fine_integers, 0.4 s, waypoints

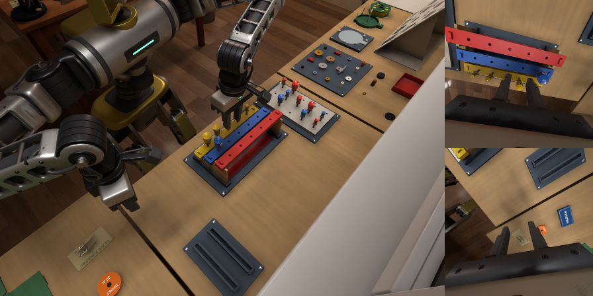R 340 -300 1023, 0 0 -100, 90 -44 0, 40. L 376 32 975, 0 -2 -100, -15 -99 2, 32. Base. Camera 635 -351 1527, -34 44 -83, 81 59 -2
33966,-30016,102265,-26597,-16672,20,3959,37563,3181,97549,31174,-2304,22,3177,0,0,0

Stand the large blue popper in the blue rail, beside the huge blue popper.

33972,-29993,102273,-26599,-16676,29,3959,39235,17759,94931,31261,-2314,-49,3177,19,-5,-1
